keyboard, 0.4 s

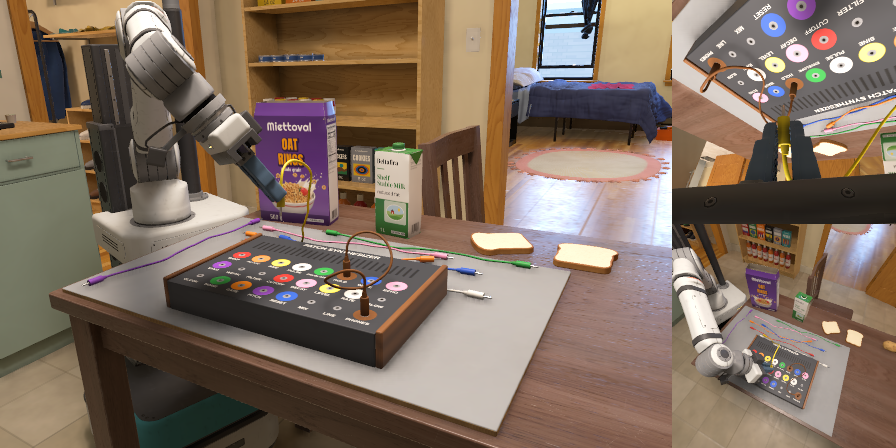R -95 184 741, 60 80 10, -41 20 89, 10. Base. Camera 392, -1 30 95, 100 3 0

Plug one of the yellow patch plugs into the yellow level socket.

> d45 f75 s11 i10 e9 l3 x10
